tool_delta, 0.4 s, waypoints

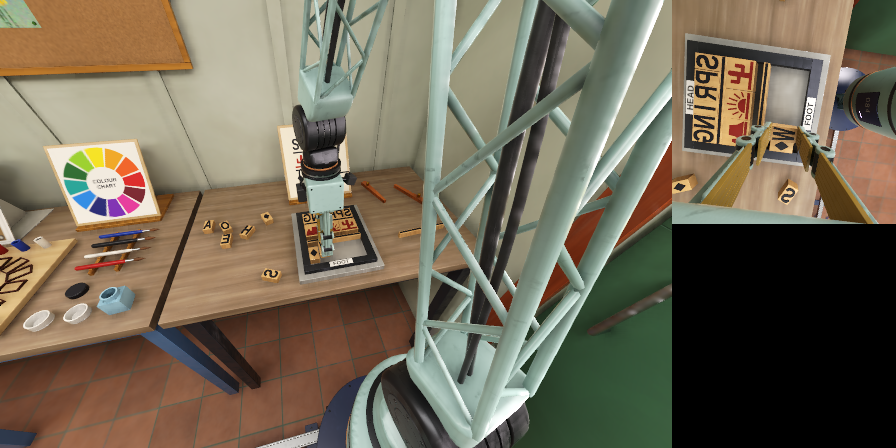R -33 502 459, 0 100 0, 22 0 -98, 49. Base. Head -29 43. Camera 584, 0 68 73, 100 0 0

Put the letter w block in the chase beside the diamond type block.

R498500519500500500492 B500500500 E501500
